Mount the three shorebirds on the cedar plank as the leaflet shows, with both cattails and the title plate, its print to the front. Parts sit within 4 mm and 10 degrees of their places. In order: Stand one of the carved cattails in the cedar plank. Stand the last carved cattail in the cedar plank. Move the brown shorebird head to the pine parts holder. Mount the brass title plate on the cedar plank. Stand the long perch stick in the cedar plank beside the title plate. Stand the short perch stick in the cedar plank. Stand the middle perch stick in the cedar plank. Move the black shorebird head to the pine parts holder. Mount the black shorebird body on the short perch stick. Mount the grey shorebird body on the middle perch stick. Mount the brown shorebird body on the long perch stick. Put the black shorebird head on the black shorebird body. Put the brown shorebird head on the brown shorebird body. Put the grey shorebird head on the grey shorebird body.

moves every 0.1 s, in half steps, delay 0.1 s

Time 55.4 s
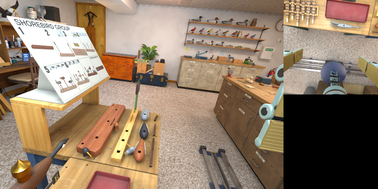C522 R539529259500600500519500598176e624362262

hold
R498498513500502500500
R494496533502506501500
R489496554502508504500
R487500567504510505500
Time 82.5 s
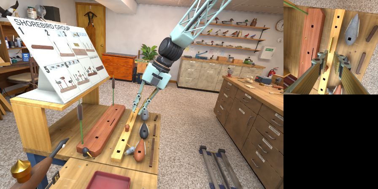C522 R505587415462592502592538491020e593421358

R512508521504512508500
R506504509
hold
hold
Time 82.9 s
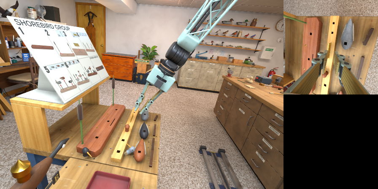C522 R508588418457590507589544485020e596420361

R495494482499500494500
R492486463500500490500
R490486444499500484500
R490492431498500482490
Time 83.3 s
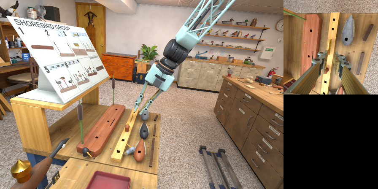C522 R506586413461592507591539485020e595418358

R488500420496500478500
R486502409494500477480
R484504401494500474500
R481508391495500472500
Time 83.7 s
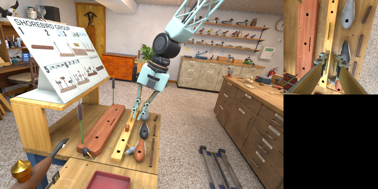C522 R504586395476597504596525484003e588416346

R482514394496500470500
R485518404495500472500
R489528426495500479500
R492538453495500487500
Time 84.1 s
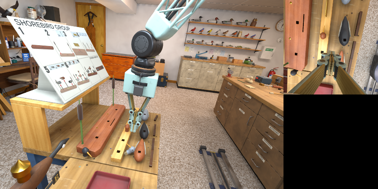C522 R500589373495600502598505483000e576418333

R496544478496500492500
R500544493
R500538497
R500534497
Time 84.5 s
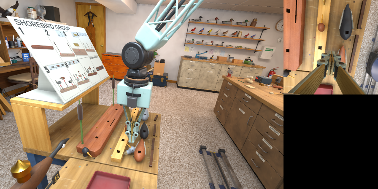C522 R500598369501600500599499483000e570426331

R497524490
R497510483
R497502480
R498500479
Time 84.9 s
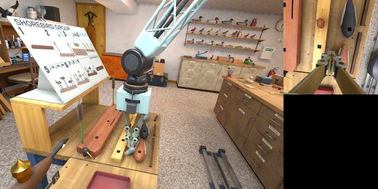C522 R499603366500600500599500483000e568429331

R496500478
R496498478
R496488485
R499470494
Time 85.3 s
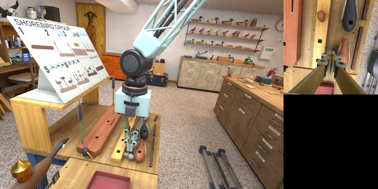C522 R498602361500600500599500483000e567428328

R500456500
R500452500500500500540
R500454500
R500454500
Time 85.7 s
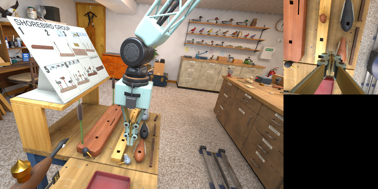C522 R498592361499600501599501483000e571420325

R500470500
R500488500
hold
hold
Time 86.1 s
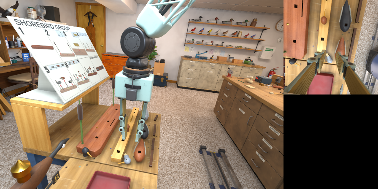C522 R498588361500600500599500483040e572418324

hold
R494494484500506500500
R489492463500514500473
R484502440500520500500
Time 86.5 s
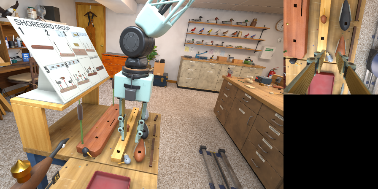C522 R497587359500600500598500480040e572418324

R480520427500522500460
R482534429500524500500
R484538440498522499500
R489540463498514499500
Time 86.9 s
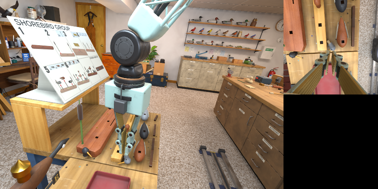C522 R494592344500600501593500463000e568419315

R494544484499508502500
R499544494
R500542500
R500536503
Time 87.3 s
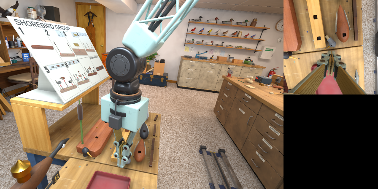C522 R492602340500600500591500458000e562426314

R503532507
R505518511500500500500
R508506516
R511500520
